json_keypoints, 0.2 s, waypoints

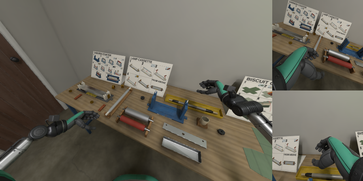R 542 -383 250, 66 46 -59, 73 -56 39, 37, tips 15 21 124, 21 72 126, 4 72 126, -13 73 122, -27 75 109. L 366 239 131, 7 -78 -62, -99 -11 3, 60, tips 15 -10 124, 21 -84 125, 4 -84 125, -13 -85 121, -28 -87 109. Base. Camera 99 -2 601, 76 3 -65, 3 -100 0
{"right": {"points": [462.7, -437.7, 320.7, 521.7, -367.1, 238.7, 563.1, -398.6, 260.8], "thumb": [15.2, 20.9, 124.3], "index": [21.0, 72.5, 125.8], "middle": [3.5, 72.4, 125.8], "ring": [-12.6, 72.6, 121.9], "little": [-27.4, 74.9, 109.0]}, "left": {"points": [357.4, 332.3, 205.9, 326.5, 234.0, 132.5, 405.7, 243.2, 130.2], "thumb": [14.7, -9.6, 124.4], "index": [20.9, -84.3, 125.3], "middle": [4.0, -84.3, 125.4], "ring": [-12.8, -85.2, 121.4], "little": [-27.9, -87.3, 109.0]}, "base": [0.0, 0.0, 0.000]}

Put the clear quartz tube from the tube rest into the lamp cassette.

{"right": {"points": [463.2, -433.9, 322.0, 522.3, -363.7, 239.7, 563.6, -395.0, 261.9], "thumb": [14.4, 21.0, 124.3], "index": [21.0, 72.1, 125.8], "middle": [3.5, 72.5, 125.8], "little": [-27.4, 75.1, 109.0]}, "left": {"points": [357.9, 335.2, 205.0, 326.7, 237.3, 131.5, 405.1, 246.4, 128.7], "thumb": [14.8, -9.3, 124.4], "index": [20.9, -84.6, 125.3], "middle": [4.0, -84.5, 125.4], "ring": [-12.8, -85.0, 121.3], "little": [-27.5, -87.8, 109.3]}, "base": [6.5, 19.2, -0.012]}
